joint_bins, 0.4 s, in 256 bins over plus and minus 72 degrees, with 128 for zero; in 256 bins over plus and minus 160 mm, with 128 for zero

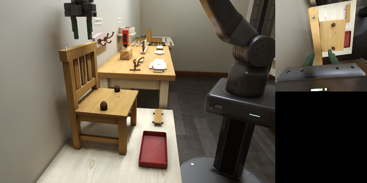R joints 54 53 34 0 93 -78, 409 -583 460, 0 0 -100, -41 91 0, 47. Torso joints 457. Base. Camera 942 35 531, -78 -51 -37, -55 83 1

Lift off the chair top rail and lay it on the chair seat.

128 132 133 128 118 128 108 128 128 128 128
